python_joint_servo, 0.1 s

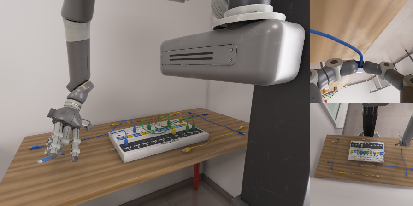R joints -50 73 -24 89 -79 -76 -16, 412 431 99, -44 48 -76, -89 -30 33, 7, tips 0 -18 158, 30 115 165, 0 13 160, -30 109 169. Torso joints 971. Base. Camera -217 405 404, 83 -50 -23, -52 -85 -1
arm.servo_j([-0.876, 1.267, -0.411, 1.548, -1.373, -1.334, -0.273])
arm.gripper.move(0.007)
arm.move_thumb(0.000, -0.018, 0.158)
arm.move_index(0.030, 0.115, 0.165)
arm.move_middle(0.000, 0.013, 0.160)
arm.move_ring(-0.030, 0.109, 0.169)
torso.move(0.971)
base.move(0.000, 0.000, 0.000)

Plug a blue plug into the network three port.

arm.servo_j([-0.844, 1.206, -0.390, 1.678, -1.282, -1.251, -0.202])
arm.gripper.move(0.000)
arm.move_thumb(0.000, -0.008, 0.152)
arm.move_index(0.030, 0.116, 0.164)
arm.move_middle(0.000, -0.003, 0.151)
arm.move_ring(-0.030, 0.108, 0.169)
